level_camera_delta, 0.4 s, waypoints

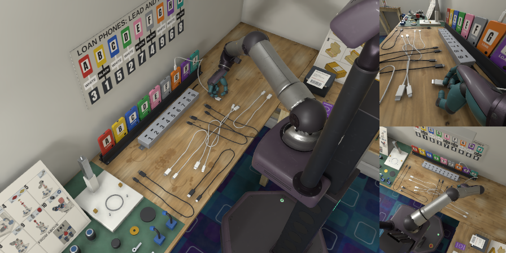R 145 1166 1177, 20 85 -49, -92 -1 -39, 8, tips 17 30 107, 18 61 105, 6 43 74, -10 40 66, -22 39 60. Base. Camera 1168, 0 76 65, 100 0 0

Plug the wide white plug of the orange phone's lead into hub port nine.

R501501500500500499512t500496500i496516506m500500500r500500500l500500500
